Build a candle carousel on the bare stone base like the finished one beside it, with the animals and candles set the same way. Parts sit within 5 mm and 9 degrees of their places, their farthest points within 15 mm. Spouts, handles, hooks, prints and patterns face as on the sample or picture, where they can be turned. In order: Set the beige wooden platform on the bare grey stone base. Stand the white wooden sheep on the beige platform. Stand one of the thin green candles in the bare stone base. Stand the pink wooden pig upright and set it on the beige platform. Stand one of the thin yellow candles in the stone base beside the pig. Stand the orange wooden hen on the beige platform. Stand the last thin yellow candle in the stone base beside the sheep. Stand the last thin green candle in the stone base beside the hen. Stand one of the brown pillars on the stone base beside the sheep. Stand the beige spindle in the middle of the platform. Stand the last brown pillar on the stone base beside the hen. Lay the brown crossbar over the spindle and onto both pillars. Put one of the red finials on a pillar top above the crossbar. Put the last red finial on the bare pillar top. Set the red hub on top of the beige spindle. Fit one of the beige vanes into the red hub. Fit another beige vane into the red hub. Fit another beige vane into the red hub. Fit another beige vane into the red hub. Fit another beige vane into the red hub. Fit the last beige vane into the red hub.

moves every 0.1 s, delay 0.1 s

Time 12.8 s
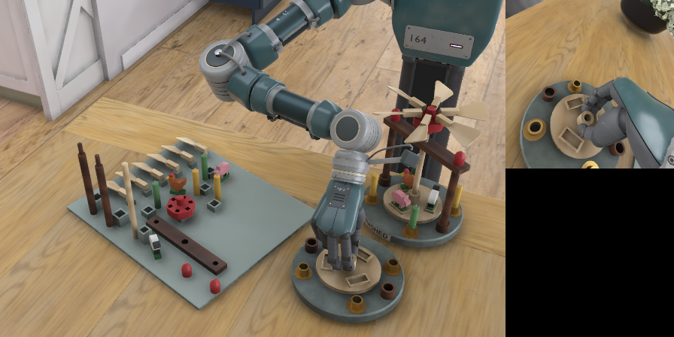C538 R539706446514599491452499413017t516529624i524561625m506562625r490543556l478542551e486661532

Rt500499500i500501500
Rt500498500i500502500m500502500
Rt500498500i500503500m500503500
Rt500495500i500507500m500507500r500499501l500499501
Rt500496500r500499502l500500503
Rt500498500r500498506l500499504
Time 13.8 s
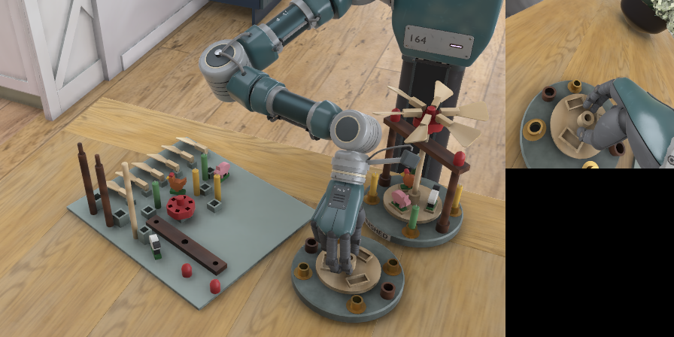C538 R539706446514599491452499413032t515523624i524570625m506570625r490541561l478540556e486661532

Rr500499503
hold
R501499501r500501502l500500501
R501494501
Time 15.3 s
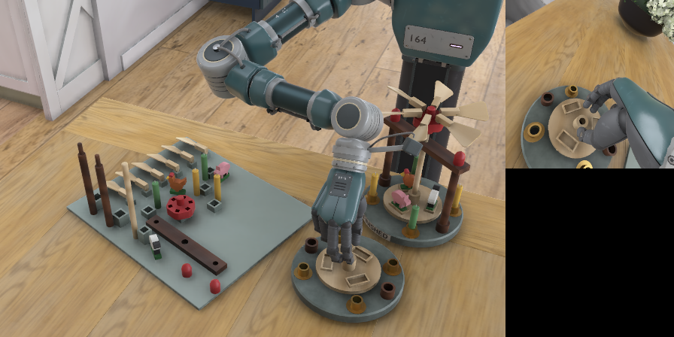C538 R539700446514599491451499413033t515522625i524572626m506570625r490540566l479539560e485658531

Rt500471498i493527497m500481462
Rt501478497i494518496m501492470
Rm501499481
Rm500499491
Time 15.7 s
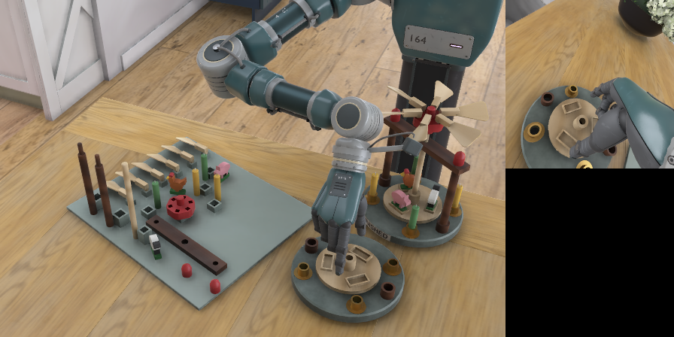C538 R539700446514599491452499413068t515491624i517603625m506544584r490540566l479539560e485658531

Rm500499495
R500500500t500502501i500497501
R493494501500502501500t500508502i500492502m500500499
R484488503500505502500t500511501i500489501
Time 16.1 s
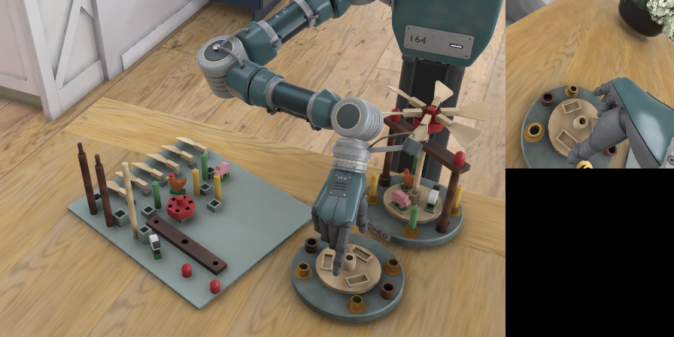C538 R539699446514599491452499413071t516488623i515605624m506543574r490540566l479539560e485658531

R470487505501508502500t499513501i499488501
R457489506502510502500i499489500
R450492507502511502500i500488500
R449494508502512502500i500490500
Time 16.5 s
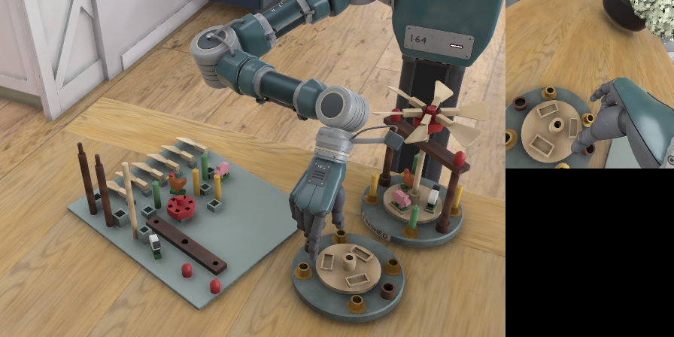C538 R526694448510599491442499418050t515502626i515590626m506543574r490540566l479539560e481654535

R449496507502512503500t500502498i500489500
R449498507502512503500t500507499i500488500
R449500507502512502500t500509500i500488500
R448500507503512502500t500511500i500494500
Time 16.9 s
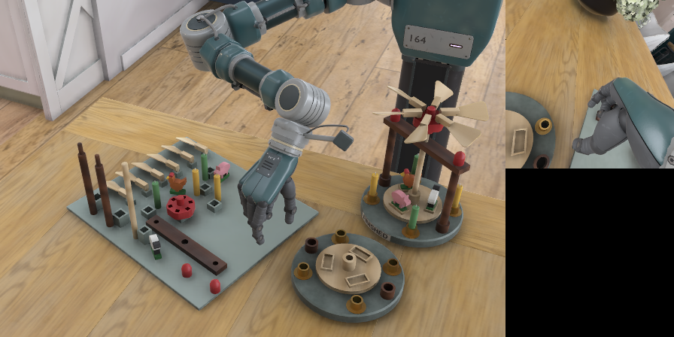C538 R502692451506600493429499430038t515507625i515576626m506543574r490540566l479539560e476649544

R448501507503512502500t500511500i500495500
R449503507502512502500t500510500
R449504507502512502500t500510500
R449506507503512502500t500502500i500494499
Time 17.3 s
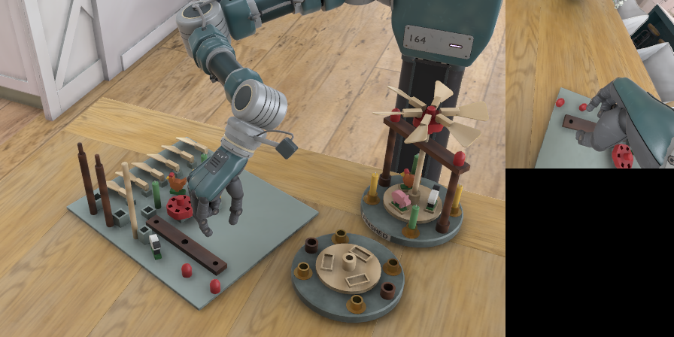C538 R479693454502600496417500444021t515520625i515568626m506543574r490540566l479539560e474647550

R452509506503511502500t500501500i500499500
R457512505502510502500t500502499i500499499
R470514504501508502500t500504500i500502500
R485515503501505501500
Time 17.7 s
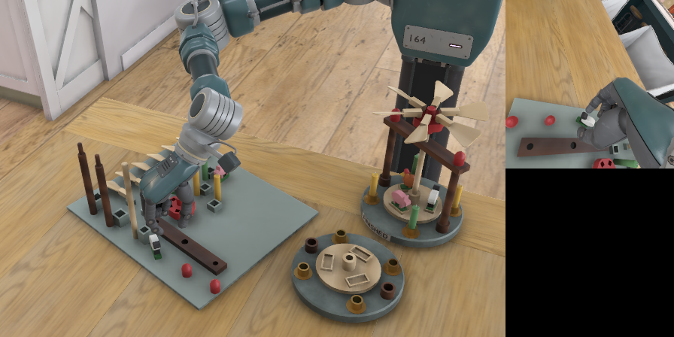C538 R457696457500600500409500459015t515524625i515565625m506543574r490540566l479539560e473646551

R495509501
hold
R501500501
hold
